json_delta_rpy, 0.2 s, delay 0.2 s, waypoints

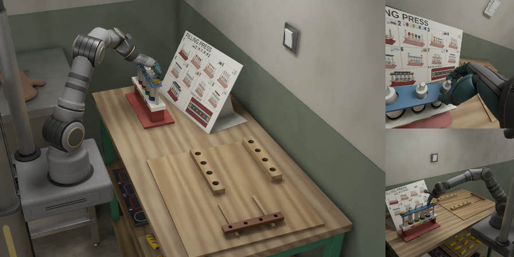R 457 369 204, 25 29 -93, 77 -64 0, 36, tips 12 16 104, 18 64 105, 4 63 105. Base. Camera -33 -1346 1085, 30 79 -54, 93 -36 0

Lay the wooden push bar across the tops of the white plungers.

{"arm": {"position": {"x": 0.7, "y": -0.1, "z": 6.0}, "rotation": {"roll": 0.4, "pitch": -0.4, "yaw": 0.0}, "grip": 0.50, "thumb": {"thumb_x": 0.0, "thumb_y": -2.5, "thumb_z": -0.4}, "index": {"index_x": 0.0, "index_y": 1.9, "index_z": -0.1}, "middle": {"middle_x": 0.0, "middle_y": 2.2, "middle_z": -0.1}}, "base": {"forward": 0.2, "left": -0.6, "turn_left": 0.0}}
